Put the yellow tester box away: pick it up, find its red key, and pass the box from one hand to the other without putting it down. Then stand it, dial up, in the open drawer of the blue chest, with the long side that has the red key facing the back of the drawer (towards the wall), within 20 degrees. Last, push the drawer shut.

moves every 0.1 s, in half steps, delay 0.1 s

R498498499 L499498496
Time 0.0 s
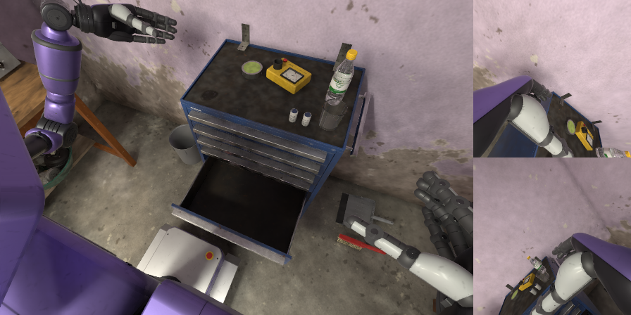C559 R577617289458521588591501542168t526482716i537682718m507683719r478684713l451681680e541717188 L426622472594527480491461408168t526518716i537318718m507317719r478316713l451319680e299684400

R499498496
R499498496 Li501500500m501500500r500518502l500504502
Li503500500m502500500r501572489l503539511
Li504500500m503500500r503603448l510593492
Lm503500500r504588407l513606444
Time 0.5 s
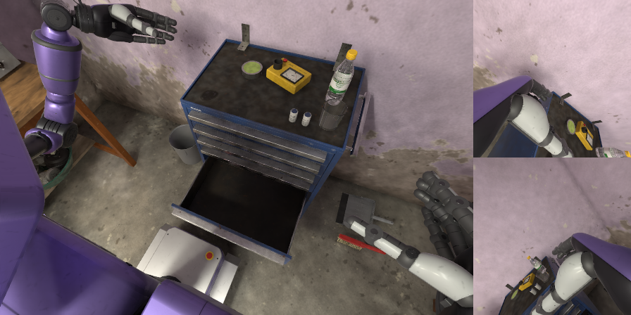C559 R576617289458521588591501542168t526482716i537682718m507683719r478684713l451681680e541717188 L426622472594527479491461408168t526518716i538318718m508317719r478343714l452330685e299684400

Lr504540419l509568421
Ll502519437
Ll500500476
Lr500500496l500497492
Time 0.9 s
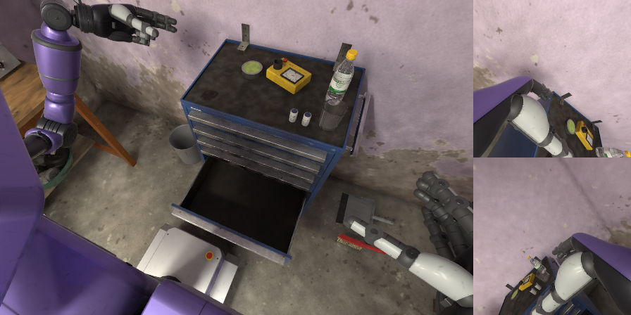C559 R576617289458521588591501542168t526482716i537682718m507683719r478684713l451681680e541717188 L426622472594528479491461408168t526519716i541318718m511317719r482430619l463434615e299684400

Ll501499495
Ri501500500m501500500r500482502l500496502
Ri503500500m502500500r501428488l503461511
Ri504500500m503500500r503397448l510407492 Ll501500499
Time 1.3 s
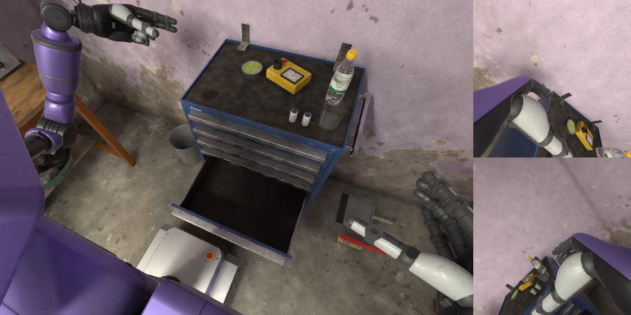C559 R576617289458521588591501542168t526482716i537682718m507683719r478680713l451680681e541717188 L426622472594528479491461408168t526519716i541318718m511317719r483430616l462432605e299684400

Rm503500500r504412407l513394444
Rr504460419l509432421
Rl502481437
Rl500501476
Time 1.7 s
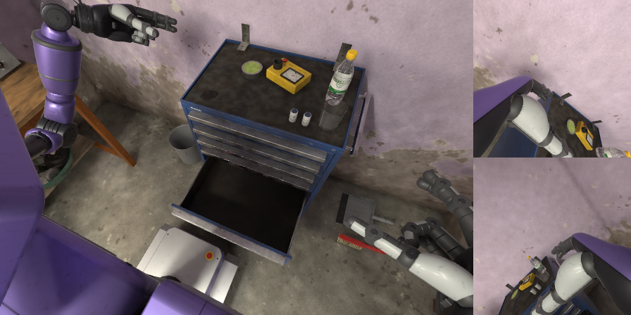C559 R576617289458521588591501542168t526481716i541682718m511683719r482570628l463566634e542717187 L426622472594527479491461408168t526519716i541318718m511317719r483430615l463432605e299684400

Rr500500497l500503492
Rl501501495 L508498498501506504500
Rl501500497 L522500496499516511500
Rl501500497 L534500496499524517500
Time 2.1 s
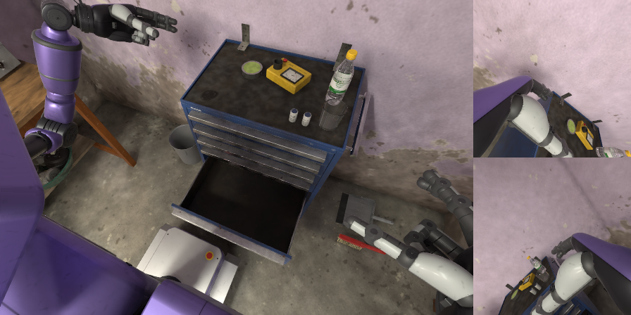C559 R576617289458521588591501542168t526481716i541682718m511683719r482570616l462568607e542717188 L427623472593528478490461408168t526519716i541318718m511317719r483430615l463432605e300683400

Rl501500499 L540500495502528520500
L540498493504530522500
L541498492506528521500
L543500492506528521500
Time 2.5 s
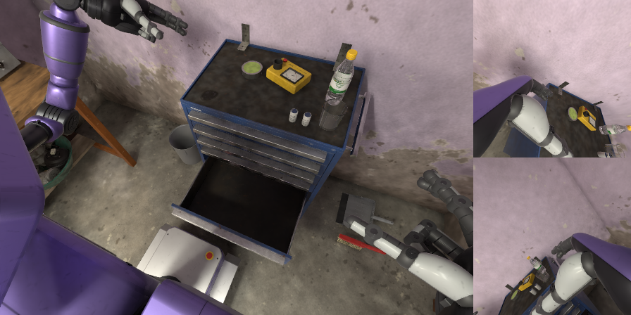C559 R576617289459521589591501542168t526481716i541682718m511683719r483570616l463568605e541717188 L434624470581540458475459412168t526519716i541318718m511317719r483430615l463432605e307669408

L545502491509526523500
L545500491510526522500
L546500487512526519500
L547500489514526519500
